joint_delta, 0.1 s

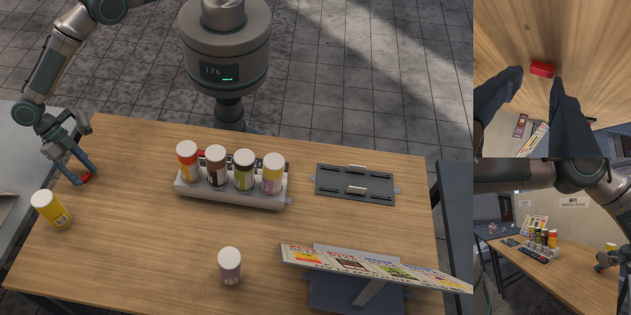R joints 41 75 56 37 68 -131, 620 -330 30, 21 56 -80, -94 35 0, 46. Torso joints 313. Base. Camera 1201 236 1017, -57 -10 -81, -16 99 -1

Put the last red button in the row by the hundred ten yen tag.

R499510493503495502481 B500500500
